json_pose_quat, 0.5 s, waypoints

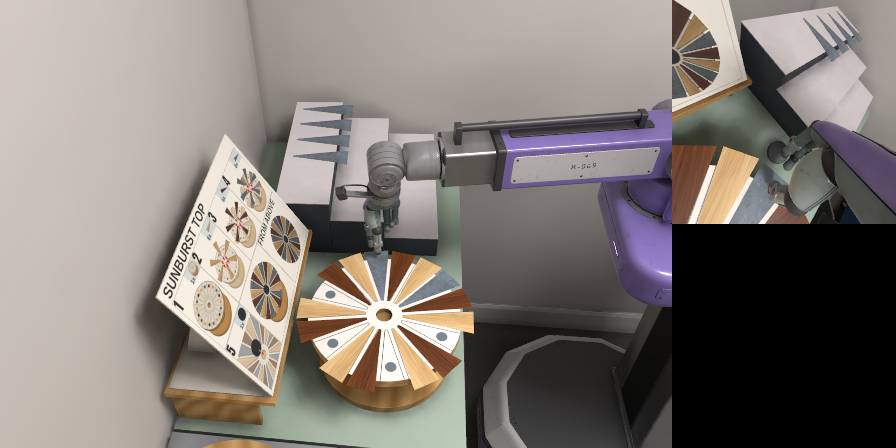R 615 73 147, -10 41 -90, 21 -88 -43, 22, tips 15 29 122, 24 66 123, 6 66 123, -8 31 78, -18 32 70. Base. Camera 544 1002 1109, 12 -71 -69, -99 -12 -4
{"arm": {"position": [0.615, 0.073, 0.147], "rotation": [0.217, -0.969, -0.113, 0.026], "gripper": 0.022, "thumb": [0.015, 0.029, 0.122], "index": [0.024, 0.066, 0.123], "middle": [0.006, 0.066, 0.123], "ring": [-0.008, 0.031, 0.078], "little": [-0.018, 0.032, 0.070]}, "base": [0.000, 0.000, 0.000]}

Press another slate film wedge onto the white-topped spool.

{"arm": {"position": [0.608, 0.112, 0.188], "rotation": [0.217, -0.970, -0.109, 0.025], "thumb": [0.015, 0.030, 0.123], "ring": [-0.008, 0.031, 0.077], "little": [-0.018, 0.033, 0.070]}}
